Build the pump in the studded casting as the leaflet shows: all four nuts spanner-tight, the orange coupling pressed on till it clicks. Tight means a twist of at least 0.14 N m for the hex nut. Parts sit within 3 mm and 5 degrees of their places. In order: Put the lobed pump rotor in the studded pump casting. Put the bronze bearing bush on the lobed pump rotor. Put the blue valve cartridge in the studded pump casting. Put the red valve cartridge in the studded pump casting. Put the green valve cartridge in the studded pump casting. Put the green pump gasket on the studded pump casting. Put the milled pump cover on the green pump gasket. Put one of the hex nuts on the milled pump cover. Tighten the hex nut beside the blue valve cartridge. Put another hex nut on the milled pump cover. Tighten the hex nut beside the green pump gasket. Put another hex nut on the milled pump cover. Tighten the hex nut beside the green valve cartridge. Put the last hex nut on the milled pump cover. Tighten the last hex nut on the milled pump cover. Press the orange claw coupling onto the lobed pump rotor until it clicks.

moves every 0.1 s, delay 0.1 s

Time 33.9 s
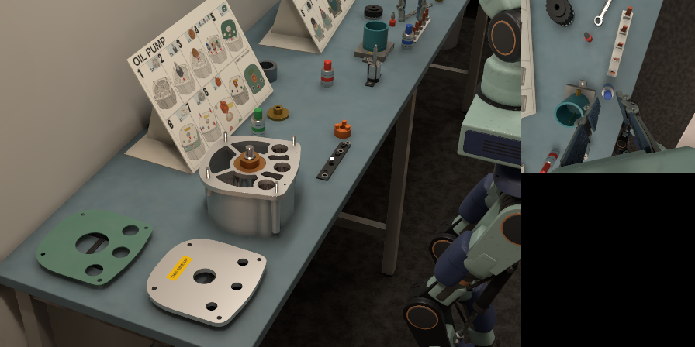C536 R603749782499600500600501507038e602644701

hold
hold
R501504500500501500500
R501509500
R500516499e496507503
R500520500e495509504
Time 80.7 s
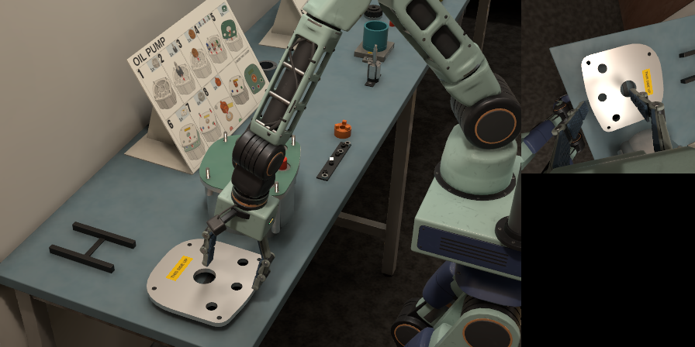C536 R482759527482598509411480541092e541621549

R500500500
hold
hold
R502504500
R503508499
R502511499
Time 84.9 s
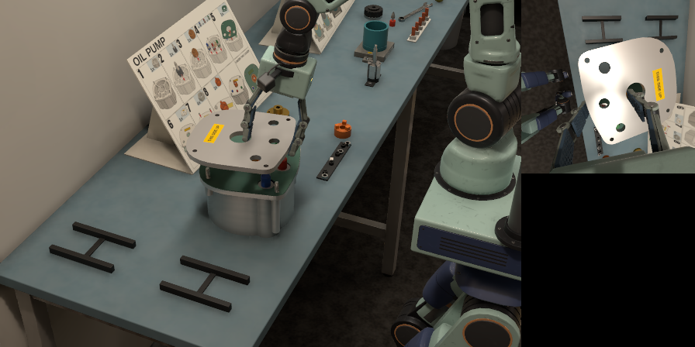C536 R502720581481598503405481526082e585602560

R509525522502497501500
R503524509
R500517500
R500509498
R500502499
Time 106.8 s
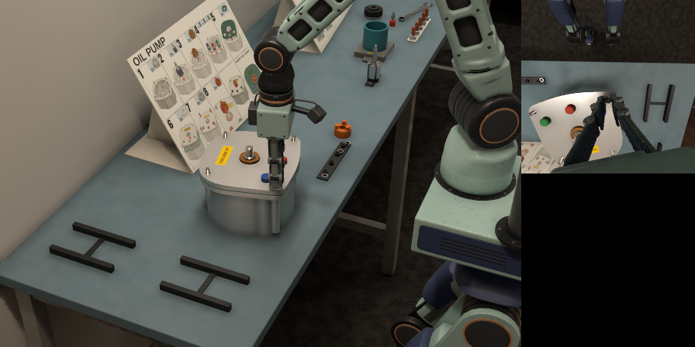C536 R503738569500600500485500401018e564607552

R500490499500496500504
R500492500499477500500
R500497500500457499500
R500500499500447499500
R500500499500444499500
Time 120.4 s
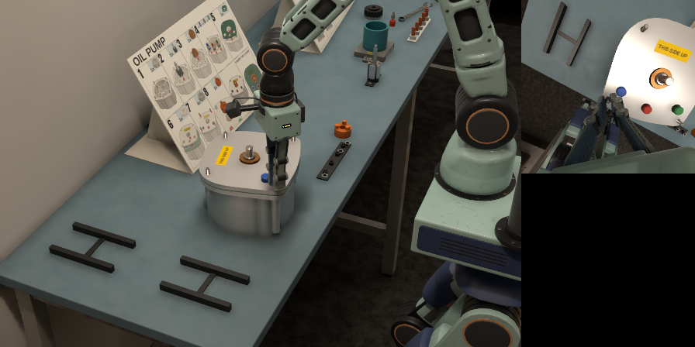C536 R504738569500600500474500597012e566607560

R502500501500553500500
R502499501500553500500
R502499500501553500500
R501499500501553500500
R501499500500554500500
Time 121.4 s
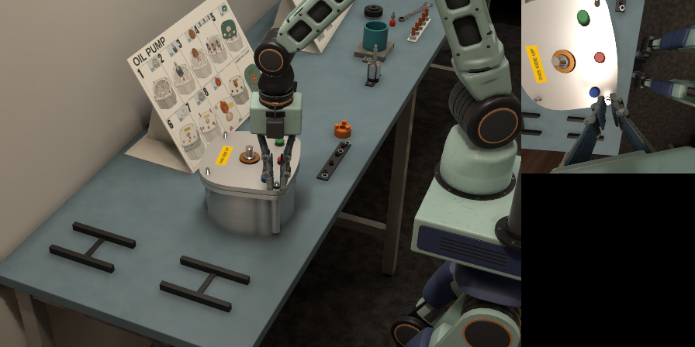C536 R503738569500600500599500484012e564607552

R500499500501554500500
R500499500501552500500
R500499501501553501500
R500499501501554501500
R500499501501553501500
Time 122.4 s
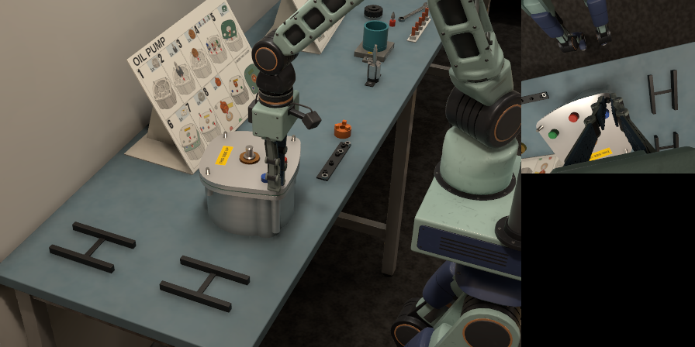C536 R503739569500600499458499409012e561611536

R500499501502516500500e490520461
hold
hold
R500499501500501499510
R500499501500501500504
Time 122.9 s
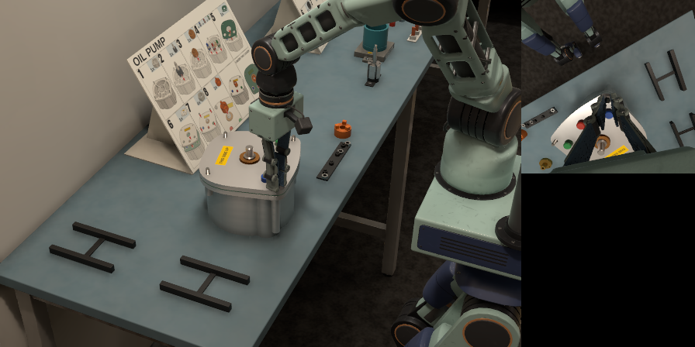C536 R503739569500600500438500422012e557618521

hold
hold
hold
R500497500
R500491500e504501494
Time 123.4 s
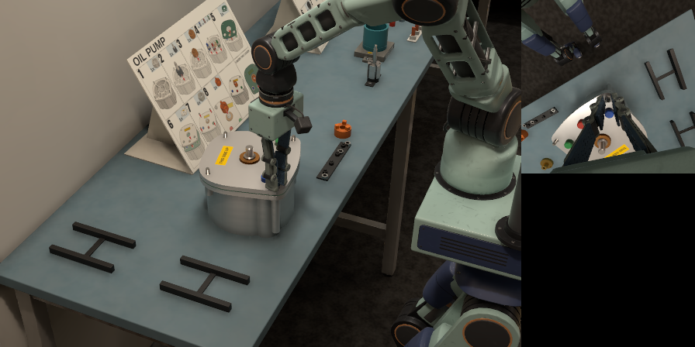C536 R503738569500600500437500422017e557618521

R501480501500498500500e508502489
R502468503500495499507e512501486
R508468514500486499500e509500491
R515478529500475499500e505494508
R521493540500471499500e502486527
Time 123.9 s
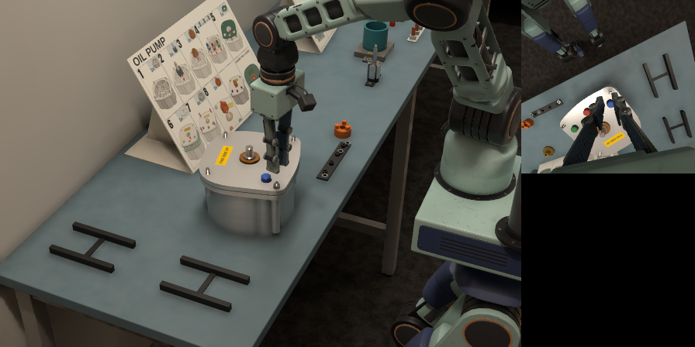C536 R505726572500600500446500416024e561618517

R524505545500471499500e499484538
R524513545500473499500e499485544
R524515545500474500500e497489544
R523515545500474500500
R523515543501474500500
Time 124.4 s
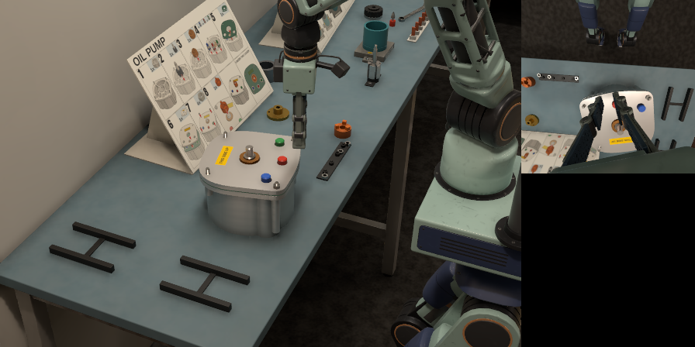C536 R517729595500600500495500400024e561611537

R523516544501474500500
R523515544500475500500
R524515546501475499500
R524515545501474499500
R524517544501473500500
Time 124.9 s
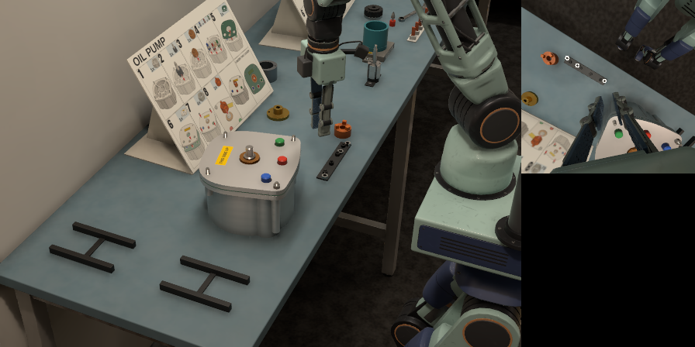C536 R529737619500600500541500409024e555612556

R523518543500473500500
R522524541500472500500
R519530536500473500500
R515536527501477500500
R509539517501483500500e490520532
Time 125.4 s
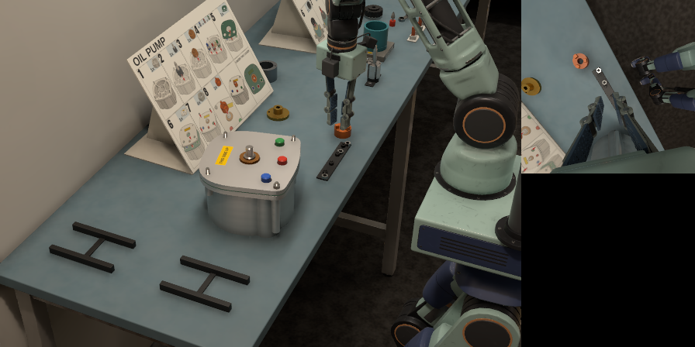C536 R541749642500600500580500440024e549618579

R505532507501490500500e491516522
R502521502e495510513
R500511500e498505506
Re499502501
hold
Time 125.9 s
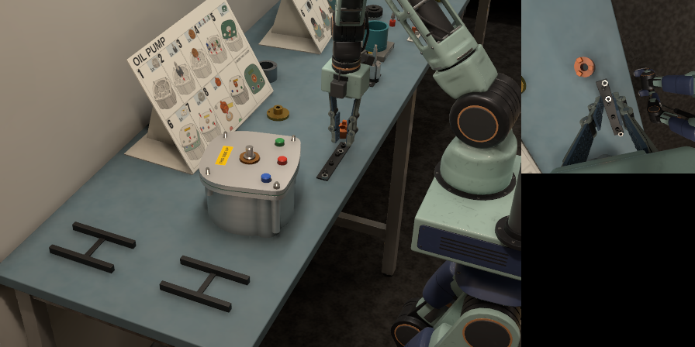C536 R543764647500600501589500454024e546626590

R500500499
hold
hold
R500501500
R499504500500500501500
R499508500499499501500
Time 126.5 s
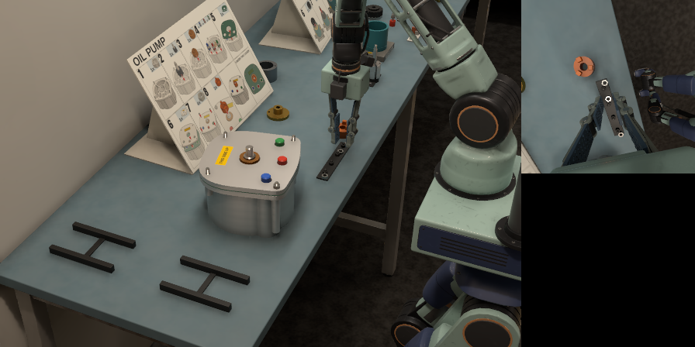C536 R543764646500600501589500454024e546626590

R500510500
R499510501
R499508500
R500507500500500501484
R500505500
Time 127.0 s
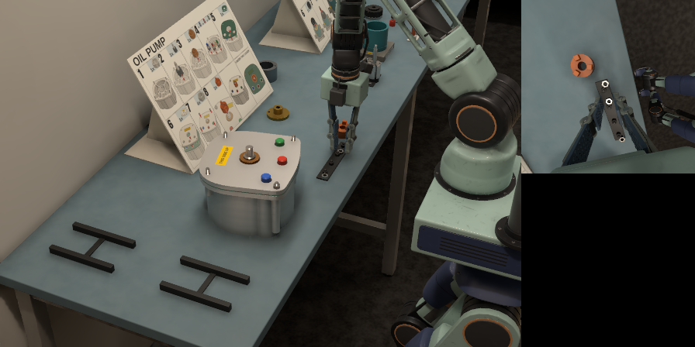C536 R543769646499600500589501455024e545629594

hold
hold
R500494500
R500486500500499500500
R499473499500493500500
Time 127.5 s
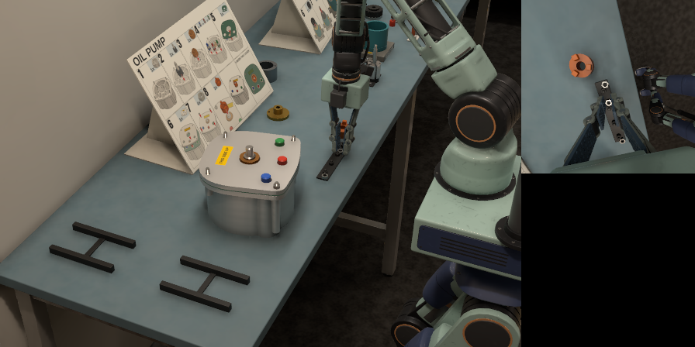C536 R543769646498600500589501455014e545629594

R497464498500484499500
R490459495500473499500
R483462491500463499500
R478469490500454500500
R477478490500451500500
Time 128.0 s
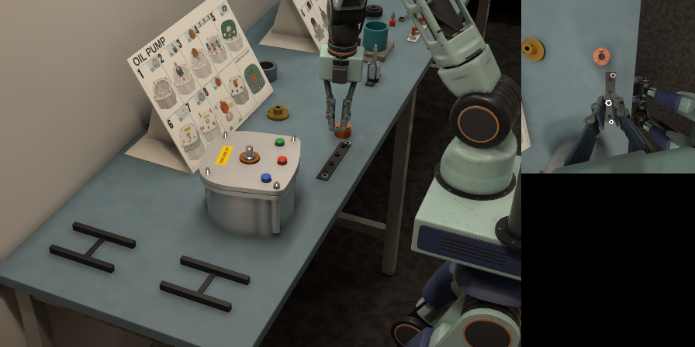C536 R539751644499600501600501492014e553618584

R475482489499450499500
R473483487500450499500
R469483485500450500500
R467484485499451500500e502497494
R466485485499450500500e500498495
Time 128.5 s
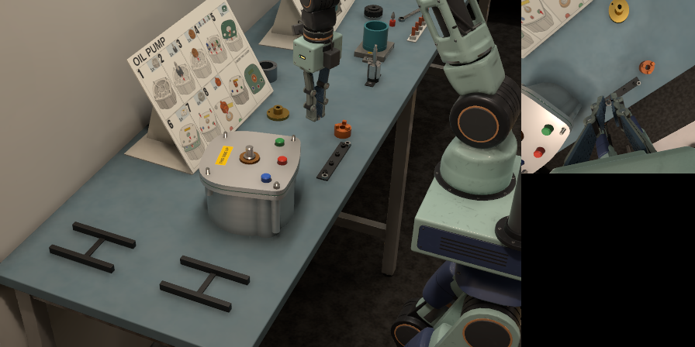C536 R525740637499600500565500576014e560613580

R466485484500449500500
R467485485500451501500
R465484484500450501500
R465484484500449500500
R466485485500450500500
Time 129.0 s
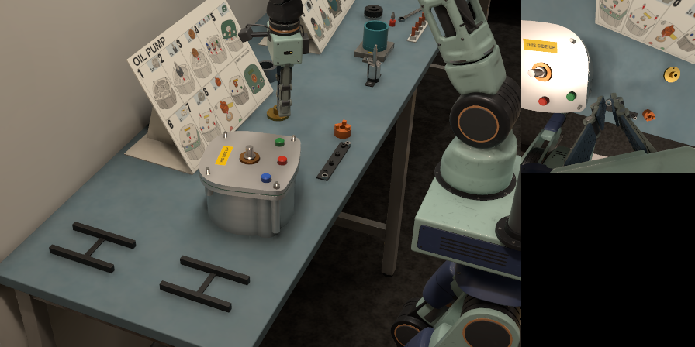C536 R506731629499600500476500597014e559613578

R467485485500451500500
R467486485500450500500
R469489485500449501500
R471493487499449501500
R474498488500449500500
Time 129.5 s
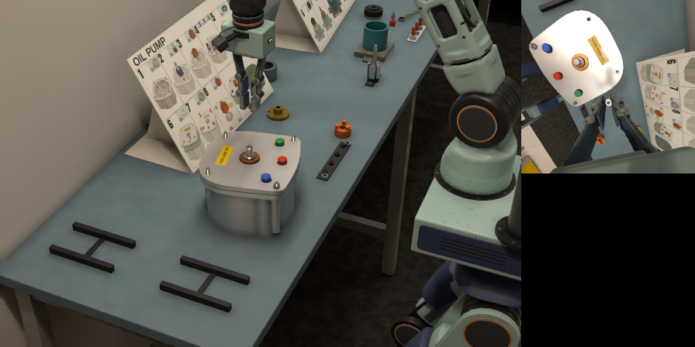C536 R489723620499600500407499538014e557615580

R475505489500451500500e487510506
R481517491500458500500
R487526494500468501500
R494524497500482501500
R499516499
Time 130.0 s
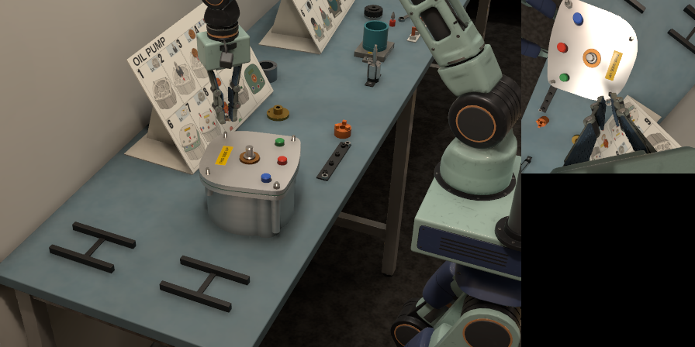C536 R477729615500600500409500458014e550620585

R500507500
R500502500
hold
R500500500
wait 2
R501502499
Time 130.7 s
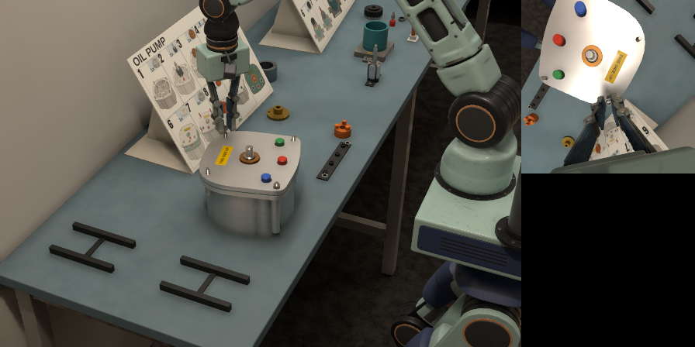C536 R477734615499600500411499454014e549622586

R501503499
R501504499
R500505499
R500506500
R500506500
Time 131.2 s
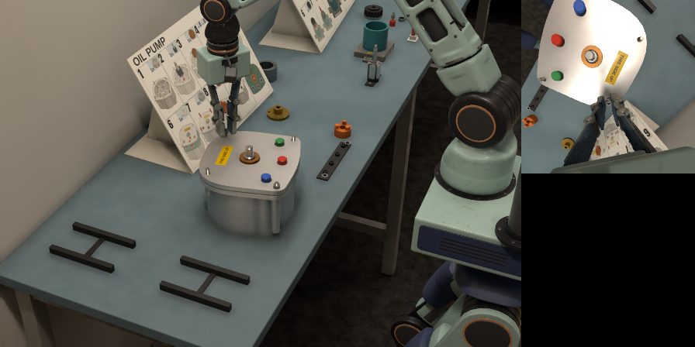C536 R477736614499600500411499454014e548622586

R500505500
R500503500500501499500
R500502500500508500500
R500502500500515500500
R500502500500518500500
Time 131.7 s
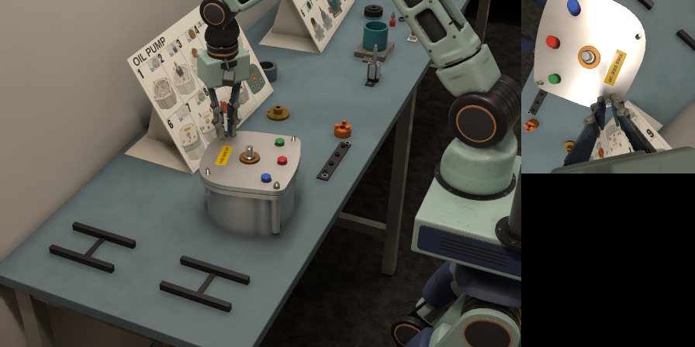C536 R477737614499600500408499461014e547623586

R500502500500517500510
R500501500500511499505
R500500501500503499500
R499499503500493500500
R499500505500483500500
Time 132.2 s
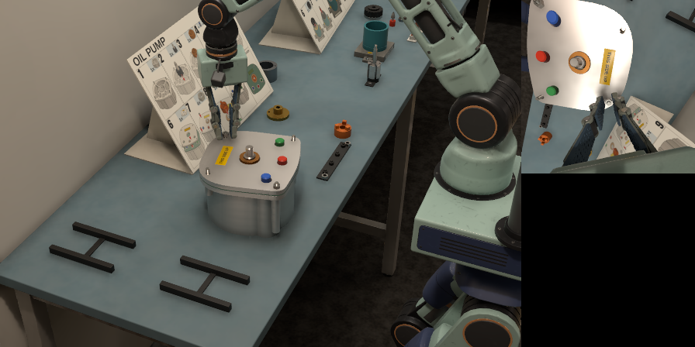C536 R477737614500600500403500478019e546623585

R499500504500468500500
R499500501500459500500
R499500500500471501500
R499500500499490501488
R500499500500502500500
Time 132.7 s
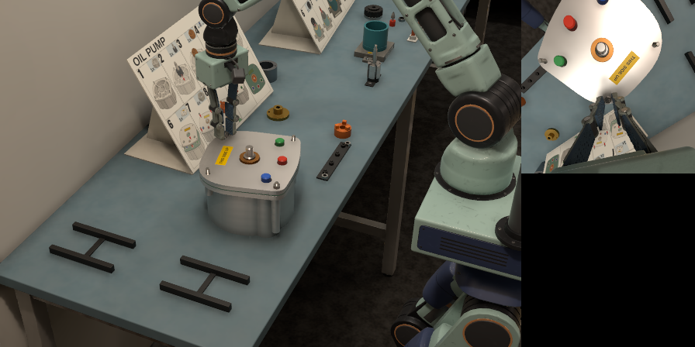C536 R476737616500600500425500434019e548624589

R501500501500507500500
R500500500500515500500
R500500500500524500500
R501500500500536500500
R501501500500547499500
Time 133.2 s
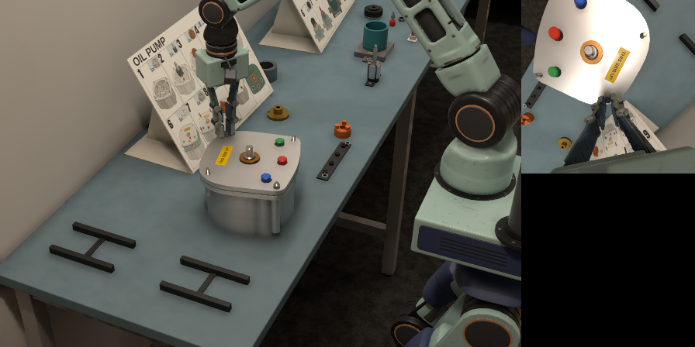C536 R476737616499600499410499457012e547624588

R501501500500551499500
R501501500500552499500e492499484
R501501500501552499500
R501501500501552499500
R501501500500551500500
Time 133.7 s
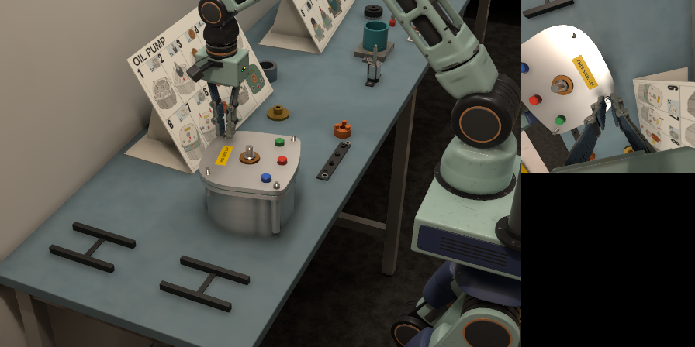C536 R477737616500600500414500550012e544623581

R501501500500552500500
R501501500500553499500
R501501500500553499500
R502501500501552499500
R502501500501552499500
